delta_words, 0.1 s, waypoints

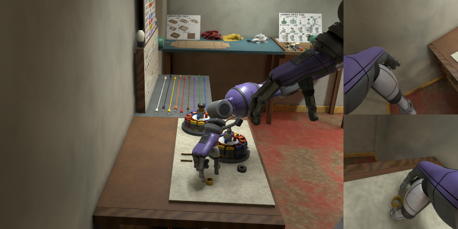R 132 636 978, 17 96 -20, -75 0 -66, 31, tips 15 15 125, 15 79 126, 6 43 74, -10 41 65. L 225 269 628, 0 100 0, 100 0 0, 96, tips 15 12 123, 21 -106 124, 4 -106 125, -13 -107 122. Base. Camera 684, 0 39 92, 100 -1 0

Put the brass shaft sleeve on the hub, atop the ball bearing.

R down 18 tipaway 0 close 13t500509500i500489500m500500499r500500500 L left 1 away 1 B500500500
